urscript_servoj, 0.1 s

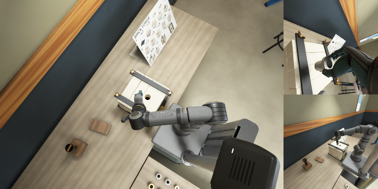R joints -31 -15 4 121 -42 86 95, 337 46 314, -8 -18 -98, 56 -82 10, 42, tips 13 17 104, 18 72 108, 3 71 105. Torso joints 581. Base. Camera 219 234 1243, 14 -23 -96, -86 -51 0
servoj([-0.5467, -0.2570, 0.0617, 2.1112, -0.7329, 1.5030, 1.6614])
rq_move(122)
set_thumb([0.013, 0.017, 0.104])
set_index([0.018, 0.072, 0.108])
set_middle([0.003, 0.071, 0.105])
set_torso([0.581])
set_base([0.000, 0.000, 0.0000])

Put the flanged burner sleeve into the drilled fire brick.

servoj([-0.4635, -0.2839, 0.0089, 2.2069, -0.7765, 1.5035, 1.7610])
rq_move(169)
set_thumb([0.013, 0.040, 0.097])
set_index([0.017, 0.064, 0.108])
set_middle([0.004, 0.054, 0.101])
set_base([0.000, 0.000, -0.0001])
